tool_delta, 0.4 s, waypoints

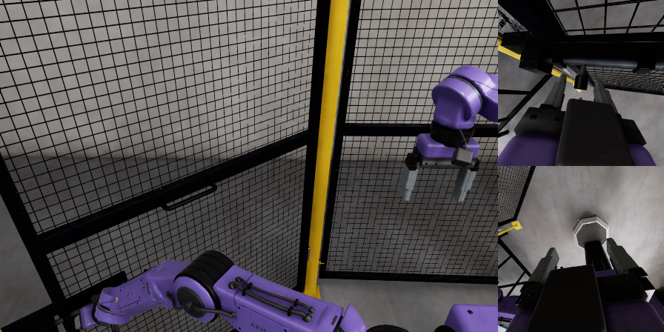R 362 425 579, 0 100 0, 100 0 -6, 94. L -440 829 589, -60 72 35, 75 35 57, 54. Camera 1569, -1 52 85, 100 2 0

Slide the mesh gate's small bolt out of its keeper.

R500501500 L501500500500500500500
